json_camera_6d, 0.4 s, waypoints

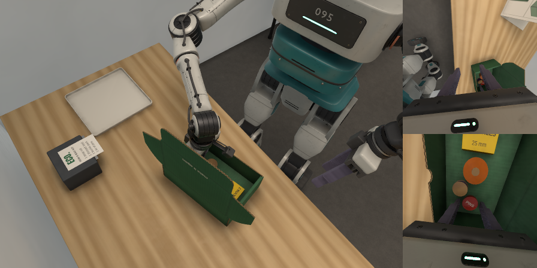R -24 94 1035, -13 46 88, -64 64 -43, 60. L 315 104 835, -42 46 78, -61 49 -62, 60. Base. Camera 947, 4 -53 -85
{"right": {"position": [-0.024, 0.094, 1.035], "rotation": [0.755, 0.621, -0.210, -0.642, 0.636, -0.429], "gripper": 0.060}, "left": {"position": [0.315, 0.104, 0.835], "rotation": [0.670, 0.738, -0.077, -0.611, 0.489, -0.623], "gripper": 0.060}, "base": [0.000, 0.000, 0.000]}

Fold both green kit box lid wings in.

{"right": {"position": [-0.022, 0.071, 0.998], "rotation": [0.756, 0.617, -0.219, -0.642, 0.634, -0.432], "gripper": 0.060}, "left": {"position": [0.288, 0.107, 0.809], "rotation": [0.662, 0.749, -0.041, -0.612, 0.507, -0.607], "gripper": 0.060}, "base": [0.000, 0.000, 0.000]}
